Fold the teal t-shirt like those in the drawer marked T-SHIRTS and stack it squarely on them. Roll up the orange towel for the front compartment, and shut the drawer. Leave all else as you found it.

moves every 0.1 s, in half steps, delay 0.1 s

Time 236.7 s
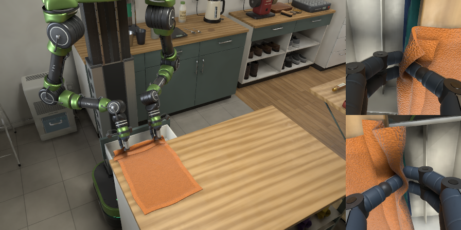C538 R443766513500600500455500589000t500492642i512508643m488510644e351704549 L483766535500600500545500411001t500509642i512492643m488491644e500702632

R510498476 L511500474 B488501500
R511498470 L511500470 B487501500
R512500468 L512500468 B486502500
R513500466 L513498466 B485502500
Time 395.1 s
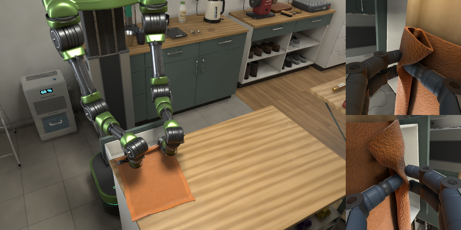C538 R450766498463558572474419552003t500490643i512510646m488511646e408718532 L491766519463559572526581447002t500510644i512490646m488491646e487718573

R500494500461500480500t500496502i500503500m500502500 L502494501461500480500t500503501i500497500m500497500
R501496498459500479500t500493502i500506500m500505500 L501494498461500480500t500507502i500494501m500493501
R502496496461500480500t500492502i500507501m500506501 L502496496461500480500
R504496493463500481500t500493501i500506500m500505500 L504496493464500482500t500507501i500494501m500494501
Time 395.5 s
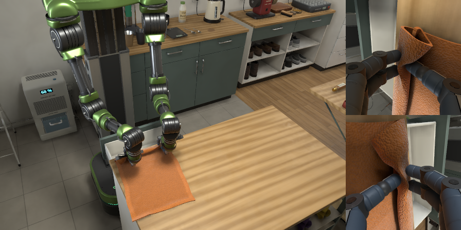C538 R450765498470576558466435568008t500487645i512512646m488513646e402723540 L491766518471576558534565432008t500513645i512488646m488488646e484723582

R502498492466500483500i500504500m500504500 L504498493466500483500m500496500
R504500493468500484500t500498500 L504498493468500484500i500497500
R504500493470500485500t500498500i500502500m500503500 L504500493470500485500t500502500i500497500m500497500
R504500493470500485500t500499500 L504500493470500485500m500498500
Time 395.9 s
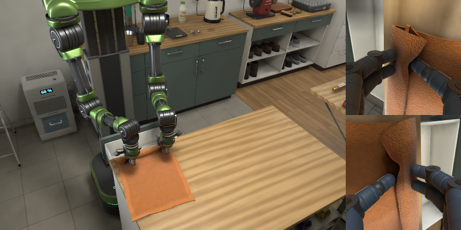C538 R451766496479589541460454579021t500480646i512518646m488518646e396726547 L492766516479589541540546421020t500519646i512483647m488482647e482725591

R503500495470500485500m500501500 L503500495470500485500i500499500m500499500
R501500498466500483500 L501500498464500482500
R500498500461500480500t500501500 L500498500461500480500t500499500m500501500
R498496504457500478500i500499500m500499500 L498496504457500478500
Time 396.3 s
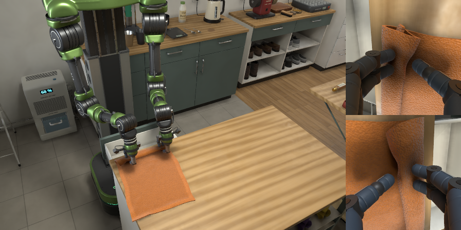C538 R452766494488596524457473586023t500479646i512519646m488520646e390727554 L493766515488596524543527414023t500521646i512481647m488480647e480727600

R498494504455500477500i500501500m500501500 L498494504455500479500i500501500
R498492504455500477500t500504499i500497500m500498500 L497492505455500479500
R498492504457500478500t500501500i500499500m500499500 L498492504457502478500
R498494504470500485500 L498494504470502485500
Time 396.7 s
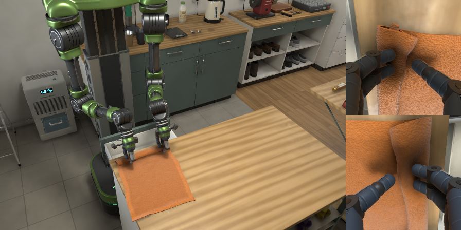C538 R452765494500600500455500589021t500481645i512519646m488520646e380729564 L493765514500600499545499411021t500520646i512481647m488481647e478729615

R498496504482500491500
Rt500499500 Li500501499
hold
hold
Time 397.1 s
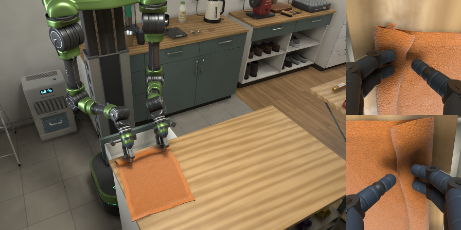C538 R452764494507599486456516588020t500481645i512518646m488519646e373728569 L493765514507599486544484412021t500520646i512482647m488481647e477728622

Li500499500
hold
hold
R500492500507500504500t500499500i500501500 L500490500505498503500
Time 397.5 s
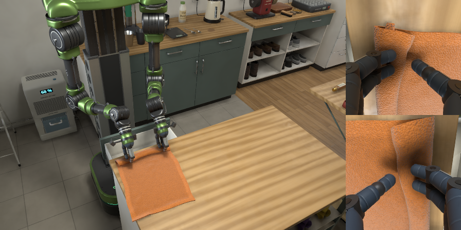C538 R452764494507599486456516588020t500481645i512518646m488519646e373728569 L493765514507599486544484412021t500520646i512482646m488481647e477728623

R500484500514500507500m500501500 L500482500512498506500t500501500i500498501m500499500
R501480498518500509500t500499500 L500480500518500509500
R500480500520500510500t500497500i500503500m500503500 L500482500520500510500t500503500i500497500m500497500
R496486507514500507500 L496488507514500507500
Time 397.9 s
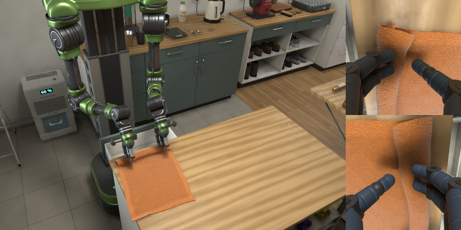C538 R452762494503600493455508589022t500480645i512519646m488519646e376728567 L493762514503600493545492411022t500520646i512481647m488481647e478728619

R492492516t500496500i500504500m500504500 L492492516t500503500i500497500m500497500
R486496527t500497500i500503500 L485496528t500503500i500497500m500497500
R483498534t500496500i500504500m500504500 L482498536t500503500i500496500m500496500
R483500534i500504500 L481500537502500501500t500504500i500496500m500496500
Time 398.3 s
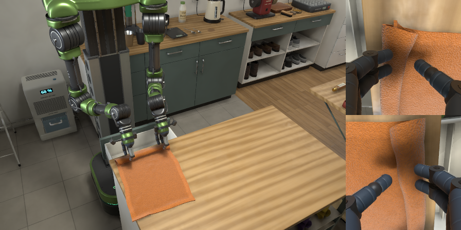C538 R451761496501600498455502589030t500476645i512523647m488523646e378729565 L492761517501600497545497411029t500524646i512477647m488477647e478729617

R485502530t500497500i500504500m500504500 L484502532500500500500
R488510523495500497500 L487510525495500497500t500503500i500497500m500497500
R491518518488500494500t500497500i500503500m500503500 L491518518488500494500t500503500i500497500m500497500
R493526514482500491500 L493526514482500491500
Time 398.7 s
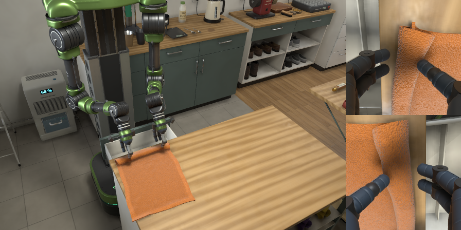C538 R448762501502600496455504589037t500472646i512527647m488527646e374728569 L489762522502600496545496411037t500528646i512474647m488473647e477728623

R495528511480500490500 L495528511480500490500
R496526507 L496526507
R498520504 L498520504
R499514502500500500500 L500514500
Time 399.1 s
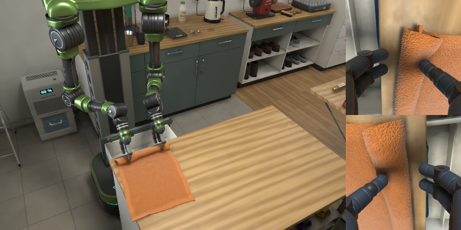C538 R448767502506599487456514588041t500470646i512529647m488528646e367727573 L489767523507599487545485412041t500530646i512472647m488472647e478727631

R499510502 L499510502502500501500
R497506505 L497506505
R495502511 L495502511500500500500
R490500520 L490500520
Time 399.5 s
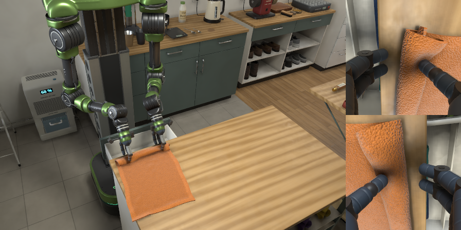C538 R448768502506599488456514589041t500470646i512529647m488528646e366727573 L489768523506599487545486412041t500530646i512472647m488472647e478727631

R486500527498500499500 L486500527i500499500
R484500532 L485500530498500499500t500500499
R484500532496500498500 L486500531496500498500
R484502532493500496500 L486502531493500496500
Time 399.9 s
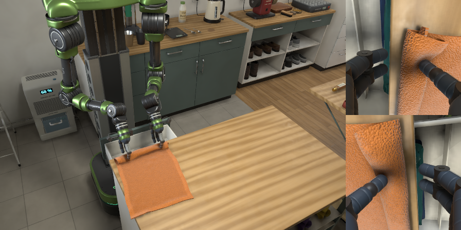C538 R446768506506599487456515588042t500470646i512529647m488528646e363726575 L487769527507599486545485412041t500530645i512471647m488472647e479726635

R484502532488500494500 L484502532489500495500
R483504534486500493500 L484504532486500493500
R484504532484500492500m500501500 L484504532482500491500t500501500m500499500
R486506527482500491500 L486506527482500491500
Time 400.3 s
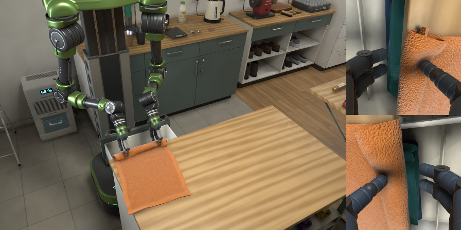C538 R443769512510598480456522587042t500470646i512529647m488528646e355724577 L484769532510598480544478413042t500530645i512471647m488472647e481724643

R489506521480500490500t500499500i500501500 L490506520482500491500
R493508514479500489500 L494508512479500489500t500500501
R495508509475498487500 L495510509472500488500
R497510505472498485500 L497510505469500486500
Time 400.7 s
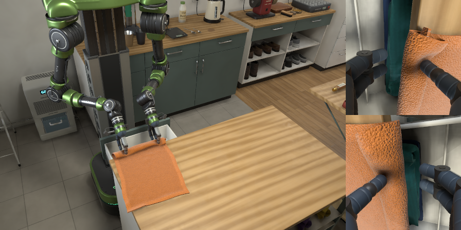C538 R441770515515594469458534584043t500469646i512529647m488529646e346721577 L483770535516594469543465416043t500531645i512471647m488471647e486721650

R496512503470500485500i500501500m500501500 L498510504470500485500i500499500m500499500
R498512504468500484500 L498510504470502485500
R498512504470500485500 L496510503470502485500
R501508503479498489500 L497508501479502489500
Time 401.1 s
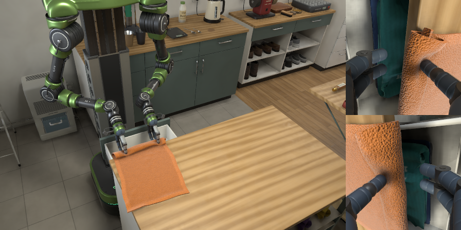C538 R441771515523585454462552576044t500468646i512530647m488530646e339719574 L483772535524585453539448424044t500532646i512470647m488470647e492719654

hold
R500500500 Lt500500499
R500500500498500499500
Lt500500499
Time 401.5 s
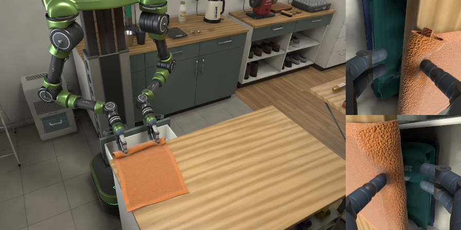C538 R441772515527581448463559572045t500468646i512530647m488530646e337718572 L483772535526581447536441428044t500532646i512470647m488470647e495718654

hold
Lt500499500
R500502500495500497500t500503500i500498500m500498500 L500502500495500497500i500502500m500502500
R501504498486500493500t500506498i500495499m500496499 L501504498486500493500t500495499i500504499m500505499
R500506496477500488500t500502500i500499500m500499500 L503508499477500488500t500500501i500501500m500501500
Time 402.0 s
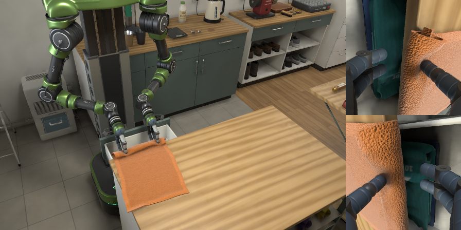C538 R441772515527580447464559572044t500469646i512530647m488530646e337718571 L483772535527580447536441428044t500531645i512470647m488470647e495718654

R502506496472500485500t500505499i500497499m500497499 L502506496471500487500t500496499i500503499m500503499
R502506496472500485500t500500501i500499500m500500501 L502506496469500486500t500498500i500502500m500501500
R502504496473500486500t500503500i500497500m500497500 L500504496473500486500m500502500
R502502496477500488500t500499500i500501500m500501500 L500502496477500488500t500496500i500503500m500504500
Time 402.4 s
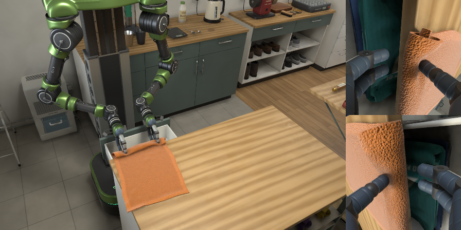C538 R442773514532570436468572562037t500472645i512527646m488527646e337718568 L483773535532570436531428438038t500529645i512474646m488474646e498718653

R502502496479500489500t500504499i500498500m500498499 L502502496479500489500t500501500i500499500m500500501
R504500497482500491500t500503500i500498500m500497500 L502500496482500491500t500497500i500502500m500502500
R503498495488500494500t500504501i500496501 L502498496488500494500t500498501i500502501m500503500
R503494495493500496500t500503501i500496501m500497501 L502494496493500496500t500497501i500504501m500505500
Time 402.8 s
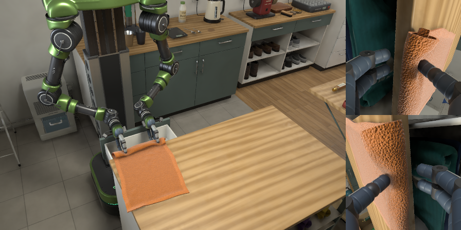C538 R442773513536559428473581553034t500474645i512525646m488526646e338719566 L484773534536559428526419448035t500527645i512475646m488475647e499719650

R502492496496500498500t500504500i500496500m500496500 L502492496495500497500t500496500i500504500m500505500
R502492496t500505500i500494500m500496500 L502492496498500499500t500495500i500505500m500505500
R502492496500500500500t500505500m500495500 L502492496t500495500i500505500m500504500
R502492496502500501500t500505500i500495500m500496500 L502490496504500502500t500495500i500505500m500504500
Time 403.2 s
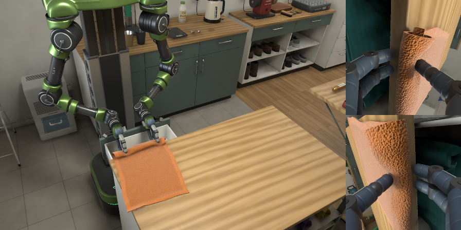C538 R443772512537556426475583550026t500478646i512521647m488521646e339719566 L484772533537555425525417451026t500523645i512479647m488481647e499719650

R501492498504500502500t500504500m500496500 L501492498t500495500i500504500m500503500
R500494500504500502500t500503499m500499500 L501494498504500502500t500497499i500503499m500503499
Rt500506498i500495498m500496499 Lt500494498i500505498m500505498
Rt500509496i500492497m500494498 Lt500492497i500507498m500508498
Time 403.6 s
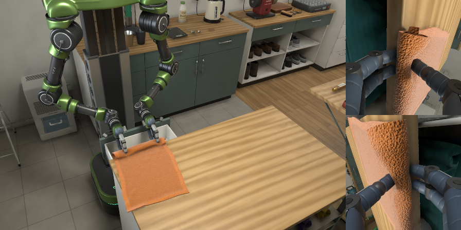C538 R443771512537557427474582551019t500482646i512517647m488518647e339719567 L484771532537557426526418449016t500518645i512484647m488484647e499719650

Rt500509497m500493498
R500500500 Lm500505499
Lt500494498i500504499m500504499
hold
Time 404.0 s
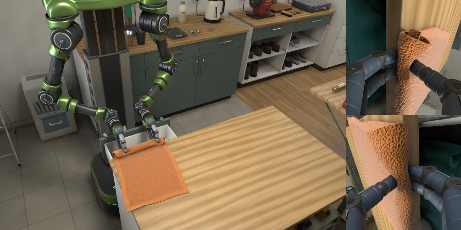C538 R443770512537558427474582551010t500487644i512513646m488515646e338719567 L484771532537557427526418449009t500514644i512488646m488489646e499719651

Li500504499
Ri500495499
hold
Lm500505499
Rt500505498
R500500500502500501500 L500498500502500501500t500494498
R501496498512500506500 L500494500512500506500i500505499
R499490497525500513500 L501490498523500512500
R500486496534500517500 L502486496532500516500t500493498
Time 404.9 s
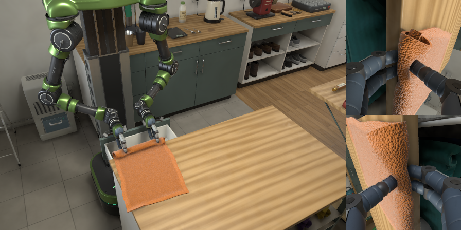C538 R443770512536561429472579554010t500487644i512513646m488515646e338719567 L484770532536560429527420446009t500514644i512488646m488489646e498719651

R502484496536500518500 L503484495536500518500m500505498
R502484496537500519500 L503484495537500519500
R505484496537500519500t500505499m500495498 L504482493537500519500i500505498
R505484494537500519500 L505484491537500519500t500493498
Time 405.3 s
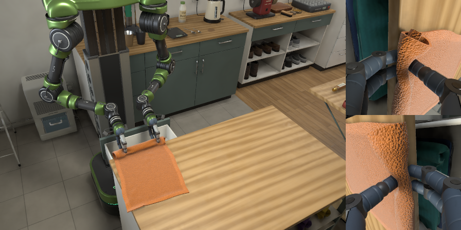C538 R443769511528578443465563569010t500488643i512513646m488516646e338719572 L485769532529577443535436431008t500514644i512488646m488489646e494719654

R505484494538500517500 L505484491537500519500
R505484491540500518500i500494498m500494498 L505486489539500520500m500506498
R505486491541500521500 L505486489541500521500
R507486490543498522500 L505486487543502522500i500506498
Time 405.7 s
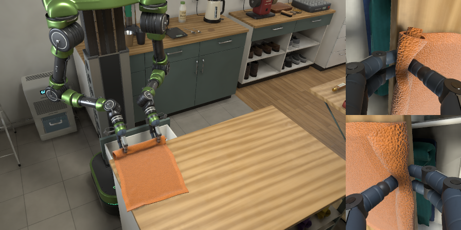C538 R443766510519591462460542581009t500488644i512513646m488516646e345721577 L485767531520590462541457420007t500513644i512488646m488488647e487721651

R507488490543498522500 L506488485543502522500
R508488488543498522500 L506488483543502522500
R507490486543498522500 L507488481543502522500t500494498
R508490484543498522500 L507490481543502522500
